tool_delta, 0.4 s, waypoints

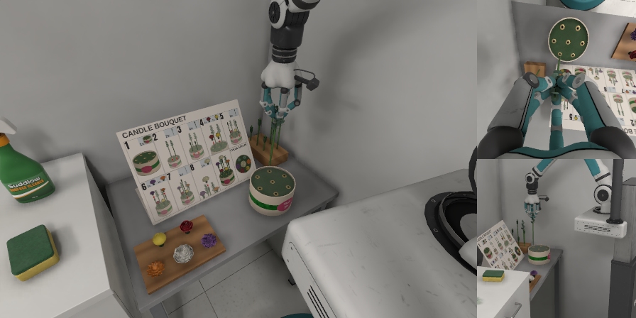R 120 314 616, 3 100 6, -97 2 26, 13, tips 0 -16 146, 15 -5 146, 8 11 146, -8 11 146, -15 -5 146. Camera 628, 1 62 78, 100 -2 0

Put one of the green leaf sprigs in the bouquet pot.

R500501506501500500487t500516491i478505486m487482486r512481486l522508485
